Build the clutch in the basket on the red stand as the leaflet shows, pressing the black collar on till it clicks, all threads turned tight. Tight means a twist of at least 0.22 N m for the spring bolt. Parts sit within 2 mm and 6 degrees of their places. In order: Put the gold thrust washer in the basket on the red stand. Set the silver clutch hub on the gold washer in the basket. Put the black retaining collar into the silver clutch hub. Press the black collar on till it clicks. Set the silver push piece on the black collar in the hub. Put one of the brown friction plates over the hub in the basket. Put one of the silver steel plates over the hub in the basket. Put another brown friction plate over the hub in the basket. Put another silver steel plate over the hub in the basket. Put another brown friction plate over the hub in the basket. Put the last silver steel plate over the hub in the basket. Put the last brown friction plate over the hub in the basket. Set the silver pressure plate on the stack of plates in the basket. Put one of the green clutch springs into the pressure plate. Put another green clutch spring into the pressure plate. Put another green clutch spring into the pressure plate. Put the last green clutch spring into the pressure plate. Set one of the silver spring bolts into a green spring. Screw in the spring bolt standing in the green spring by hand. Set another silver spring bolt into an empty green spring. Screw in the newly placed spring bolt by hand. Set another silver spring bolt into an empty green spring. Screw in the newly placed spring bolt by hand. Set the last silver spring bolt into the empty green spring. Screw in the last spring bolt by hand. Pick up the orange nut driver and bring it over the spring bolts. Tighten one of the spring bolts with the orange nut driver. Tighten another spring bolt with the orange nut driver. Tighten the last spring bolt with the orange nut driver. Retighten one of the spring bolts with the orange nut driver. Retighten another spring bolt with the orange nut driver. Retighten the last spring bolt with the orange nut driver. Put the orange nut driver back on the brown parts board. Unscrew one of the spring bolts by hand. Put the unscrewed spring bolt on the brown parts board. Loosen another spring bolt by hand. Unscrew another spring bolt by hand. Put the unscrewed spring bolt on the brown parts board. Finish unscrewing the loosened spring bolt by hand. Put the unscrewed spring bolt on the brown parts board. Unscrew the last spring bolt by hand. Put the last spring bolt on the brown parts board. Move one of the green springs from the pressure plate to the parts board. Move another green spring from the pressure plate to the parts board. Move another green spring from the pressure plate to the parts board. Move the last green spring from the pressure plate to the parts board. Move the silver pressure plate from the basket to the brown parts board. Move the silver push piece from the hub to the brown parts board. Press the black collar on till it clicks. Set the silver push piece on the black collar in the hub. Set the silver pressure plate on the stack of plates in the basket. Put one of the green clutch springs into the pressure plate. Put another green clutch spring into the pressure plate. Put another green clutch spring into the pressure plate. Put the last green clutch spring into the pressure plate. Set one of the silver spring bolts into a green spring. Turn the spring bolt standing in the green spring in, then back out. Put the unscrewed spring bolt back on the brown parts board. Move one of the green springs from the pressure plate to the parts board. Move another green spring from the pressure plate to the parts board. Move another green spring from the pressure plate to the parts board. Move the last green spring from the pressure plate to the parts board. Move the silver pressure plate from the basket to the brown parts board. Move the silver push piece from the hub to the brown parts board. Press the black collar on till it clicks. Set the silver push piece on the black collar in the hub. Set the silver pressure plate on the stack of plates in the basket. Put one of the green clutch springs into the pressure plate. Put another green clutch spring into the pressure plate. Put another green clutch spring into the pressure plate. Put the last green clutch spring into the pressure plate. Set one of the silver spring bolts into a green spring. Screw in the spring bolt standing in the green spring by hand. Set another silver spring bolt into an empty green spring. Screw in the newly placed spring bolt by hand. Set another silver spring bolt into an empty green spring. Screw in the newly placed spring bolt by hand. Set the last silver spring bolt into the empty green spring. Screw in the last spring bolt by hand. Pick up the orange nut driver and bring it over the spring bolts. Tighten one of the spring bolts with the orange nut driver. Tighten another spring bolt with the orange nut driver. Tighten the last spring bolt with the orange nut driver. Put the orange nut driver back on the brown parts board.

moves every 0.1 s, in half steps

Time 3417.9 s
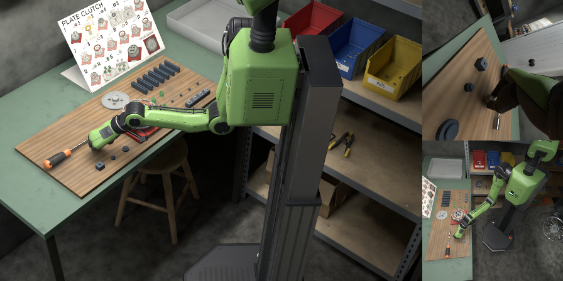C543 R416854622466582546420500439000t515539624i516555625m507544565r490542558e523816621

Rm500500503r500500502
Rr500499502
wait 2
Rt501506498i501495498
R498504502i501494498
R498506502i501495498m500500499r500501499
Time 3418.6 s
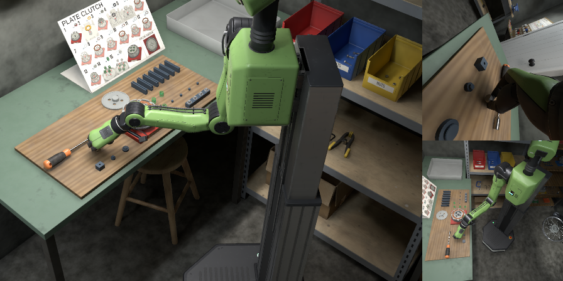C543 R416854622465582546420500440000t515539624i516555625m507544567r490541560e522816621

Rt501504499i501496499
R500508502500500500500t501505499
Rt501506498i501495498
Rt501508497i501495498
Ri501494498m500500499r500500499
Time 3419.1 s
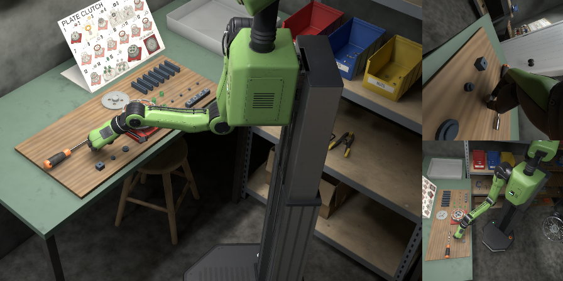C543 R416854622465582546420500440000t515540624i516555625m507544566r490542559e523816621

Rt501507498
Rm500500498
Rt500504499r500500499
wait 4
R498500500500500500500
hold
